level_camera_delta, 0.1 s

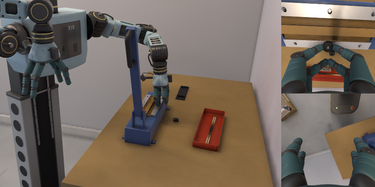R -269 336 854, 0 100 0, 57 0 82, 112, tips 19 -66 131, 19 66 131, -19 66 131, -19 -66 131. L 112 543 1226, 12 99 -3, 23 0 97, 17, tips 19 16 130, 19 -18 131, -19 -5 126, -19 5 126. Base. Camera 640, 1 38 92, 100 -3 0

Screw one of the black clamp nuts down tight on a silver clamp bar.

R500500500 L495500492499562500485t500484493i500527487m500512493r500487493
